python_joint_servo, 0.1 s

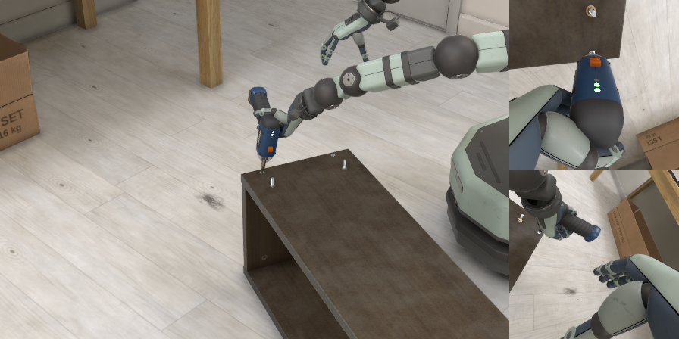R joints 136 -4 41 94 40 -6 7, 560 -13 537, 0 0 -100, 100 0 0, 81, tips 13 -10 103, 18 89 104, 3 90 105, -11 90 102. L joints 91 11 49 45 9 -12 133, 768 90 432, 92 -39 -7, 14 15 98, 28, tips 18 -14 103, 15 -58 104, 4 -53 104, -10 -55 102. Torso joints 253. Camera 785 1824 1456, 0 -83 -56, -100 1 -1
right.servo_j([2.374, -0.075, 0.710, 1.634, 0.693, -0.109, 0.116])
right.gripper.move(0.081)
right.move_thumb(0.013, -0.010, 0.103)
right.move_index(0.018, 0.089, 0.104)
right.move_middle(0.003, 0.090, 0.105)
right.move_ring(-0.011, 0.090, 0.102)
left.servo_j([1.586, 0.193, 0.847, 0.780, 0.153, -0.204, 2.314])
left.gripper.move(0.028)
left.move_thumb(0.018, -0.014, 0.103)
left.move_index(0.015, -0.058, 0.104)
left.move_middle(0.004, -0.053, 0.104)
left.move_ring(-0.010, -0.055, 0.102)
torso.move(0.253)

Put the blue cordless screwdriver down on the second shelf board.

right.servo_j([2.373, -0.076, 0.709, 1.629, 0.693, -0.113, 0.114])
left.servo_j([1.567, 0.185, 0.825, 0.737, 0.154, -0.264, 2.289])
left.gripper.move(0.014)
left.move_thumb(0.016, -0.050, 0.092)
left.move_index(0.017, -0.041, 0.099)
left.move_middle(0.004, -0.048, 0.101)
